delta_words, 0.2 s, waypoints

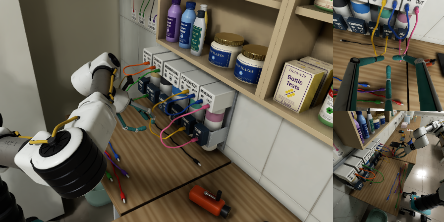R -29 565 792, 59 73 35, 30 20 -93, 30, tips 0 -22 199, 18 10 199, -18 11 200. Base. Camera 780, 4 54 84, 100 -8 0

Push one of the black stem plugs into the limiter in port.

R left 80 down 130 away 70 tipaway 5 cw 3 open 1t500500500i499500500m500500500 B500500500
